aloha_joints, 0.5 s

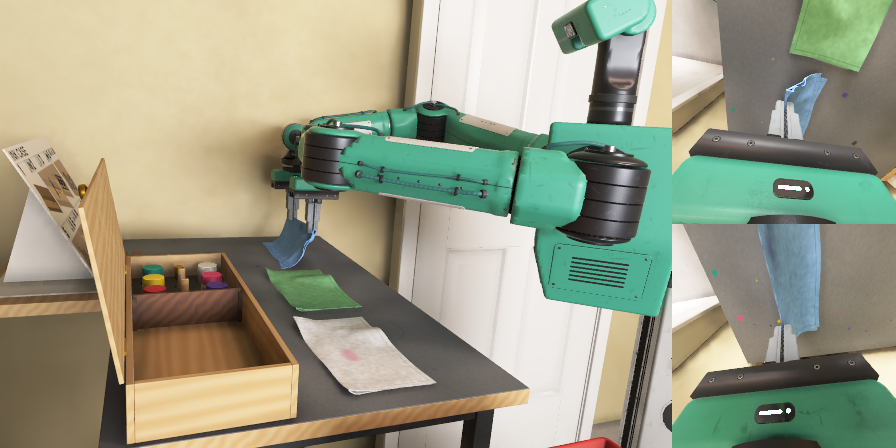R joints 105 21 -117 58 114 -80 79, 764 -199 88, -1 0 -100, 73 68 -1, 2. L joints 93 2 -90 67 92 -92 18, 652 -82 88, 1 1 -100, 73 68 1, 2. Torso joints 557. Base. Camera 150 1051 351, 35 -91 -20, -93 -37 6
[1.624, 0.034, -1.565, 1.166, 1.602, -1.601, 0.314, 0.02, 1.833, 0.363, -2.042, 1.015, 1.983, -1.399, 1.380, 0.02, 0.557, 0.000, 0.000, 0.000]

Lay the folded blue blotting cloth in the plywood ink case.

[1.682, 0.065, -1.550, 1.171, 1.649, -1.642, 0.291, 0.00, 1.867, 0.323, -2.009, 0.964, 1.997, -1.469, 1.380, 0.01, 0.556, 0.000, 0.000, 0.000]
